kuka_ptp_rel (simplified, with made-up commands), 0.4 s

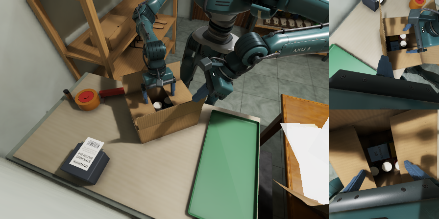R joints 64 -2 -68 64 57 -89 -6, 517 70 142, 7 12 -99, 90 -43 1, 110. L joints 100 64 -103 107 95 -55 -3, 508 238 262, 35 -36 -86, -71 -71 1, 0. Torso joints 473. Base. Camera 833 405 682, -42 -41 -81, -69 73 -1

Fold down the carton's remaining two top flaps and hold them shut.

R: PTP_REL {A1 -0.01, A2 0.05, A3 0.00, A4 0.10, A5 0.00, A6 -0.02, A7 0.04}
R: GRIP(109.7)
L: PTP_REL {A1 -3.93, A2 -1.32, A3 -0.85, A4 1.04, A5 -4.58, A6 3.91, A7 3.24}
